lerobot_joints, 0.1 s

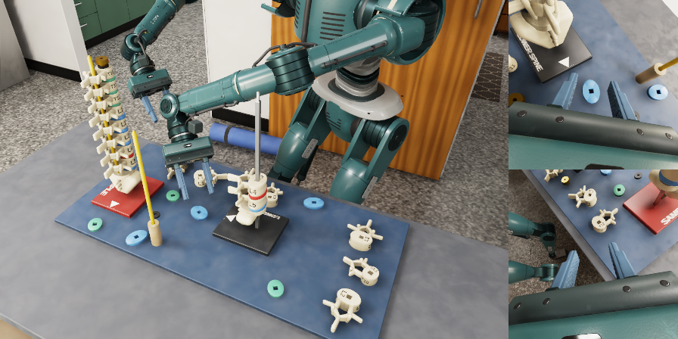R joints 79 58 -100 88 -46 55 -83, 481 -202 117, 0 72 -70, 100 1 0, 48. L joints 83 -7 -119 53 -109 98 139, 546 97 76, 18 70 -69, 97 -26 -1, 49. Torso joints 383. Base. Camera 862 756 701, -46 -64 -61, -81 59 0
{"right_j1.pos": 79.4, "right_j2.pos": 57.8, "right_j3.pos": -99.7, "right_j4.pos": 87.6, "right_j5.pos": -46.3, "right_j6.pos": 54.9, "right_j7.pos": -82.8, "right_grip.pos": 44, "left_j1.pos": 83.0, "left_j2.pos": -7.2, "left_j3.pos": -119.3, "left_j4.pos": 52.6, "left_j5.pos": -109.1, "left_j6.pos": 98.0, "left_j7.pos": 138.9, "left_grip.pos": 45, "t1.pos": 383.1, "forward.pos": 0.0, "left.pos": 0.0, "turn_left.pos": 0.0}

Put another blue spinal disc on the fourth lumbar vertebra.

{"right_j1.pos": 79.3, "right_j2.pos": 57.8, "right_j3.pos": -99.7, "right_j4.pos": 87.6, "right_j5.pos": -46.2, "right_j6.pos": 54.9, "right_j7.pos": -82.9, "right_grip.pos": 44, "left_j1.pos": 81.4, "left_j2.pos": -8.1, "left_j3.pos": -119.7, "left_j4.pos": 49.2, "left_j5.pos": -109.5, "left_j6.pos": 96.9, "left_j7.pos": 138.4, "left_grip.pos": 45, "t1.pos": 383.1, "forward.pos": -0.1, "left.pos": -0.1, "turn_left.pos": 0.0}
